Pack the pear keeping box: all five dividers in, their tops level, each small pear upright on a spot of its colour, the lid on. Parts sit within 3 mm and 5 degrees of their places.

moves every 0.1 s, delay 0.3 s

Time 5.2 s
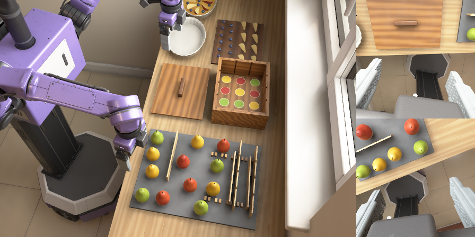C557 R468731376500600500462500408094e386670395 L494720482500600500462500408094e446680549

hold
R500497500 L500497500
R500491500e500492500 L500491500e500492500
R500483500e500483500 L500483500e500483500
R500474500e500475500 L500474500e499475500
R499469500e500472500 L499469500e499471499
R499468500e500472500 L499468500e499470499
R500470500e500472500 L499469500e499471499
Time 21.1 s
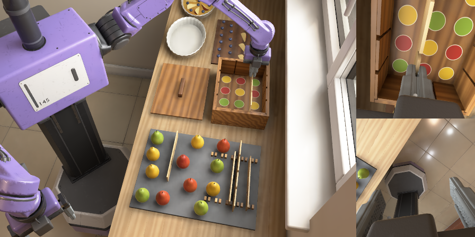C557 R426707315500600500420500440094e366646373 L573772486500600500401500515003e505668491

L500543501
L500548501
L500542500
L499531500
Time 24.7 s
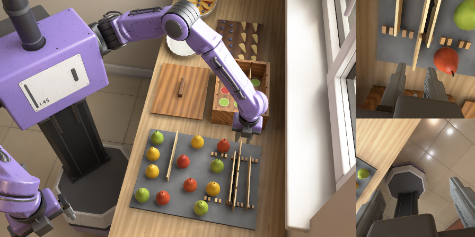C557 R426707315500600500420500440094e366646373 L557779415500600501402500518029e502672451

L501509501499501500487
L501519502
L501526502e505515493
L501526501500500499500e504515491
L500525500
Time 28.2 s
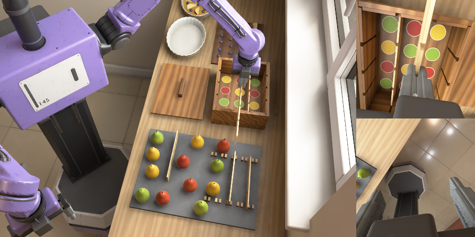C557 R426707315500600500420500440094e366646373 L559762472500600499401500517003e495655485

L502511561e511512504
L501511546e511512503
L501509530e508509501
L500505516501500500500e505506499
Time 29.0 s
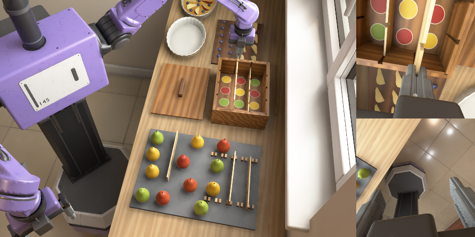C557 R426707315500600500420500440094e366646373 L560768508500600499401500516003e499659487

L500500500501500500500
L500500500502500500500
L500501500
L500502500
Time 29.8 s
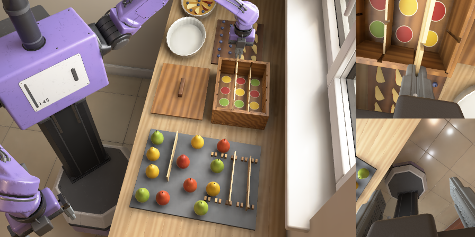C557 R426707314500600500420500440094e366646373 L560768508500600502401500516003e500660485

L499502497
L500502498
L500503499
L500505499
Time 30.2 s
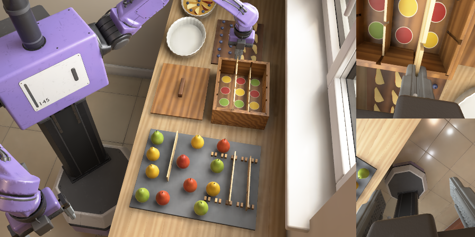C557 R426707315500600500420500440094e366646373 L560770508500600502401500515003e500660485

L500507500499500500500
L500508501498500500500
L500506501
hold
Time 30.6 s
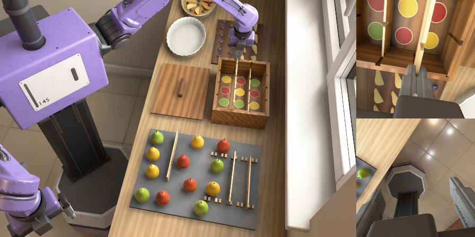C557 R426707315500600500420500440094e366646373 L560771508500600502401500515003e500661485

hold
hold
L500514500
L500529501
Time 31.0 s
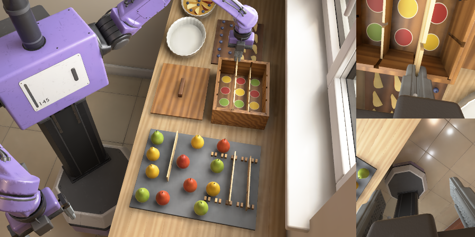C557 R426707315500600500420500440094e366646373 L560773508500600500401500515003e501662487

L500544501499500500500
L500548501
L500542500
L500530500
L499517500
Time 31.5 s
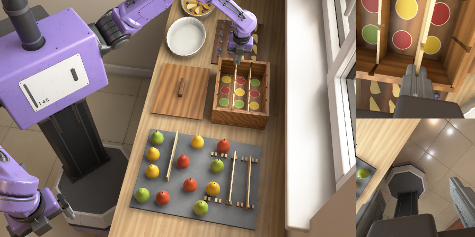C557 R426707315500600500420500440094e366646373 L560780508500600500401500515003e504666488

hold
hold
L499501500
hold
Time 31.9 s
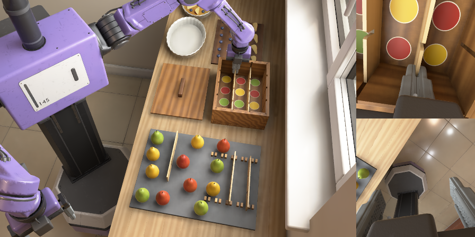C557 R426707315500600500420500440094e366646373 L561792508500600499401500515003e508674491

hold
L500501500500500500526
hold
hold
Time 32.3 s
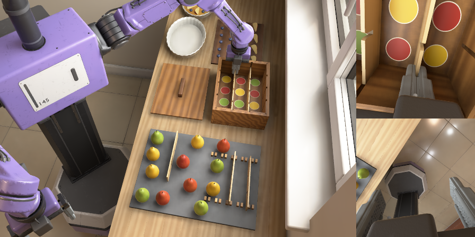C557 R426707315500600500420500440094e366646373 L560792508500600499401501516003e508674491

hold
L500492500
L499478500
L499461499
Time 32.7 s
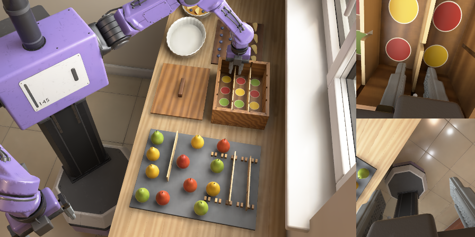C557 R426707315500600500420500440094e366646373 L560793508500600499401500515029e509674491

L498447496
L491447484e477464479
L480458463e475464469
L470475442e474468461
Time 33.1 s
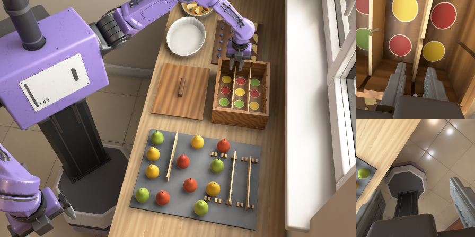C557 R426707315500600500420500440094e366646373 L560782508501600499401501515029e505667489

L464489428
L460497423501501501500
L458501422
L457502422500501501500
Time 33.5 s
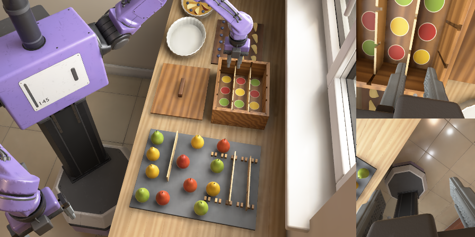C557 R426707315500600500420500440094e366646373 L553771492501600499401501515029e496656478

L456503422
L454503423499501501500e470491458
L452502424
L450502425
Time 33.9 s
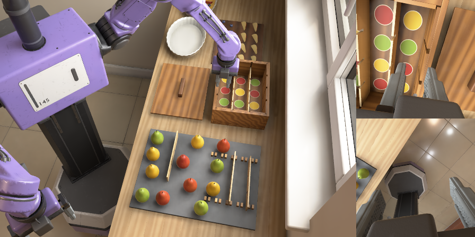C557 R426707315500600500420500440094e366646373 L539771467501600500401501516029e487650464

L448502426
L445502429
L442503431499501500500e457501467
L441506434
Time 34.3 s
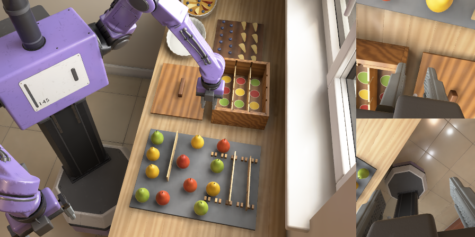C557 R426707314500600500420500440094e366646373 L524772442501600500401500517029e476648450

L442512437499501501500
L448517446e477510476
L460519458e489511482
L474516473e497509488
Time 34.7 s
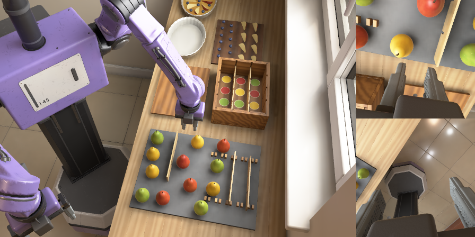C557 R426707315500600500420500440094e366646373 L507773422501600500402501518029e465648441

L486510485e501506494
L494505494
hold
hold
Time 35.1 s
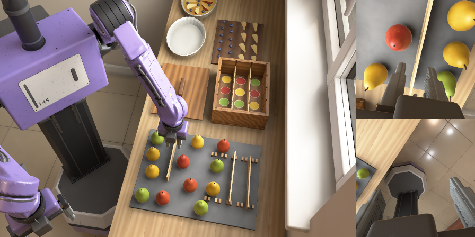C557 R426707314500600500420500440094e366646373 L494779409500600500402500518029e458652434

hold
L500509499500501500481
L500517500
L500523500
L500524500
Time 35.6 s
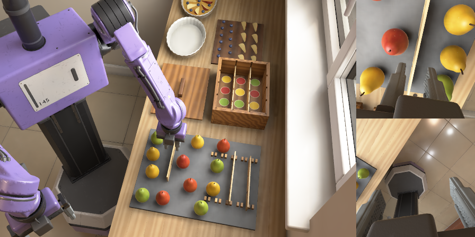C557 R426707315500600500420500440094e366646373 L494779408500600500402500518029e459653433

L500521500
L500516500
L500510500
hold
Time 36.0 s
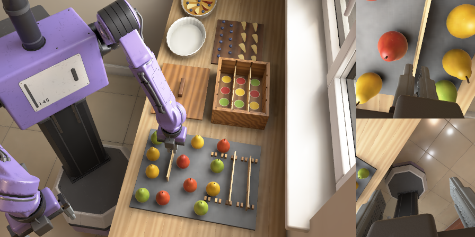C557 R426707315500600500420500440094e366646373 L494787408500600500402500519010e464657430

hold
hold
hold
L499502501
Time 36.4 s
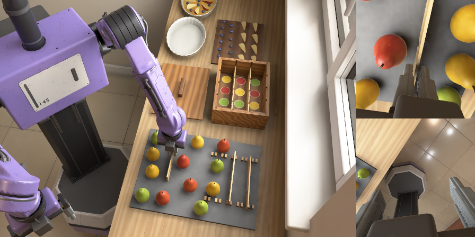C557 R426707315500600500420500440094e366646373 L494790408500600500402500519010e465659429

L499505501
L499508501
L500510500
L500511500
L500511500
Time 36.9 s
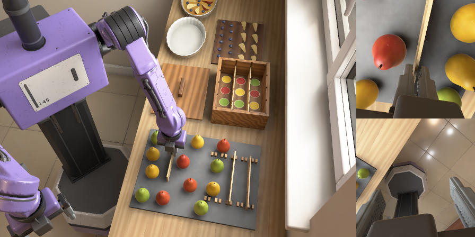C557 R426707315500600500420500440094e366646373 L494791408500600500402500519010e466659429

L500508500
hold
hold
hold
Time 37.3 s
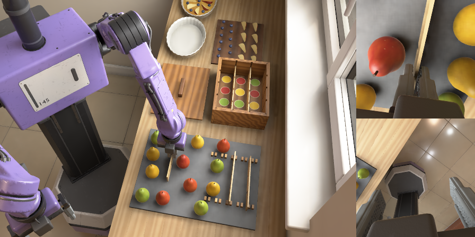C557 R426707315500600500420500440094e366646373 L494795408500600500402500519010e468662427

L500500500500500500490
hold
hold
hold
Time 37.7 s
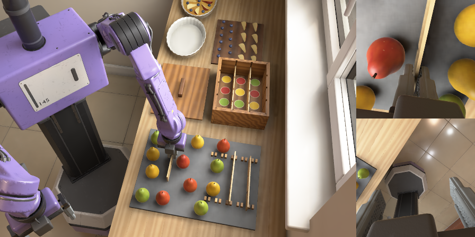C557 R426707315500600500420500440094e366646373 L494795408500600500402500519003e468662427

L500498500
L500492500
L500484500
L500469500
L500455500
L499442500
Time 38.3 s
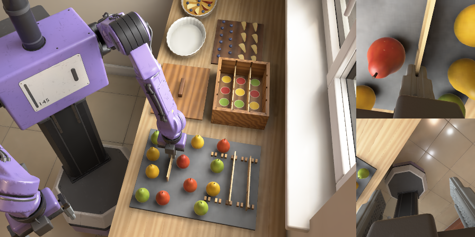C557 R426707314500600500420500440094e366646373 L494794408500600500402500519003e467661428

L501436502501499500500e471464536
L509443512501496500500e483469538
L520457524501491500500e495476535
L531475538501482500500e506485526
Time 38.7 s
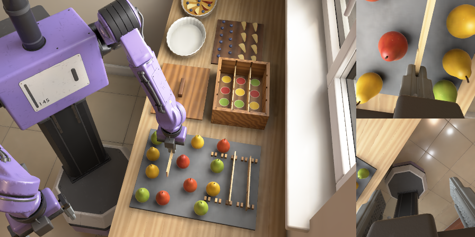C557 R426707314500600500420500440094e366646373 L494779408500600499402500519003e458650436

L540487548500473500500e513492519
L547495556500468500500e517498511
L552499562500465500500e523502509
L554500565501465500500
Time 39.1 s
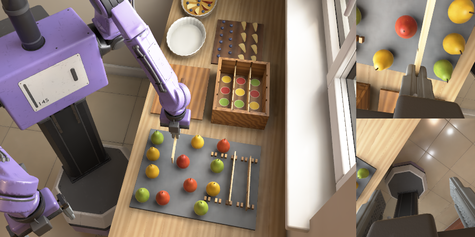C557 R426707315500600500420500440094e366646373 L499766414500600500400500510003e457645445

L555501567501464499500
L556501568501465499500
L556502569501464499500
L557501568501464499500e540514513
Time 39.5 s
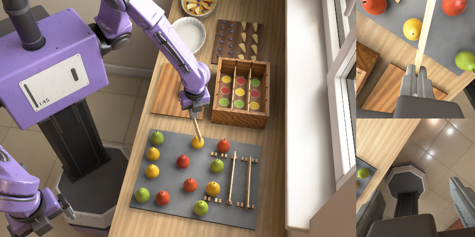C557 R426707314500600500420500440094e366646373 L517764436499600499405499467003e468645450

L556501568501464499500e541518513
L554501566501465499500e540520513
L551502562501465499500
L545502554501465499500
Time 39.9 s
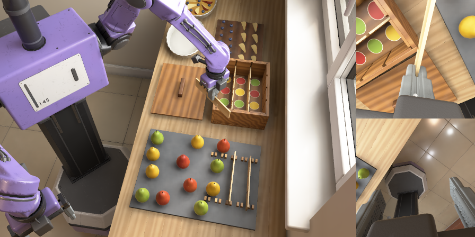C557 R426707315500600500420500440094e366646373 L533765456500600499423499436003e477647455

L540503548501467499500
L539506546501473499500
L538510546500480499500
L533512540500486499500
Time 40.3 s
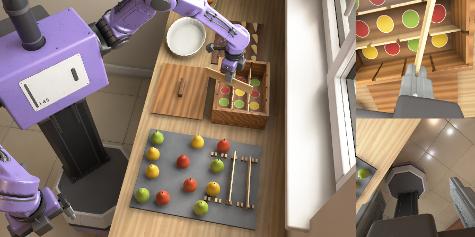C557 R426707315500600500420500440094e366646373 L550765476500600500454500411003e490654460

L525512531500490499500
L515508518
L507503508
L502500502
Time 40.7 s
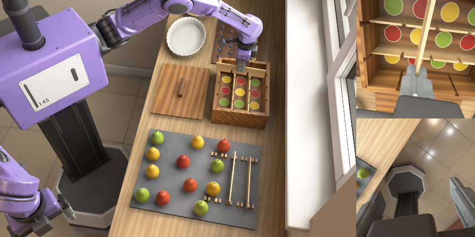C557 R426707315500600500420500440094e366646373 L563769492500600500481500402003e502664468

hold
hold
hold
L501503501500500498500
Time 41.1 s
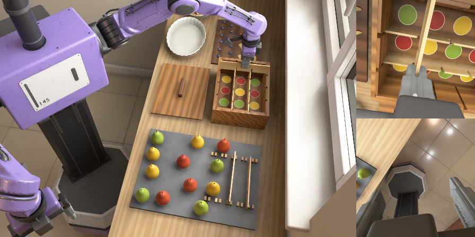C557 R426707315500600500420500440094e366646373 L566770496501600500485500401003e504665469

L501505500499500497500
L501506500
L501505499499500498500
L500505500
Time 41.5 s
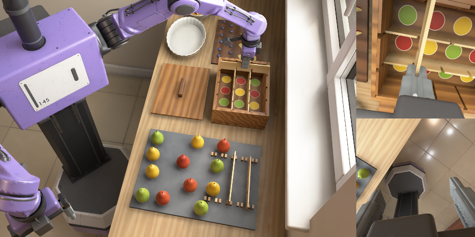C557 R426707315500600500420500440094e366646373 L566770496501600500484500401003e504665469

L500505500
L498504500
L497503500
L497502500
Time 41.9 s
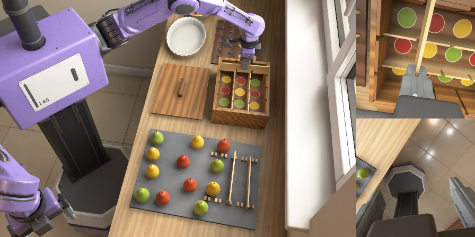C557 R426707315500600500420500440094e366646373 L567772496504600499485500401003e504666470

L498502500
L499503500
L500504500501500501500
L500505500501500502500
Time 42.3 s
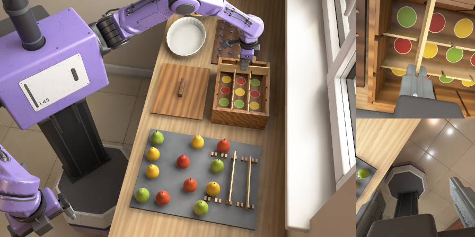C557 R426707315500600500420500440094e366646373 L566773496504600499484500401003e504666470

L501505500501500503500
L501504500
hold
hold
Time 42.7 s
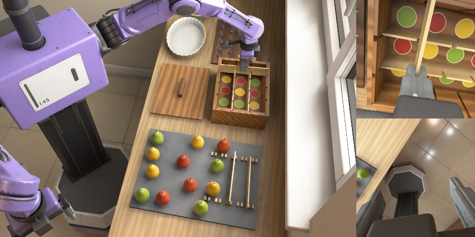C557 R426707315500600500420500440094e366646373 L566775496502600500484500401003e505667470

hold
L500510500
L500521500500500501500
L500529500
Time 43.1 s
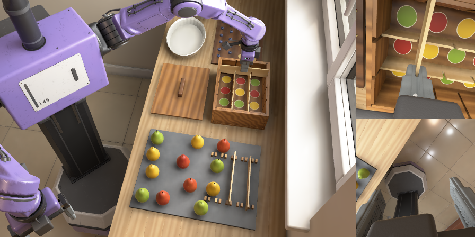C557 R426707315500600500420500440094e366646373 L566776496501600500484500401003e506668470

L501530500
L500527500
L500522500
L499519500
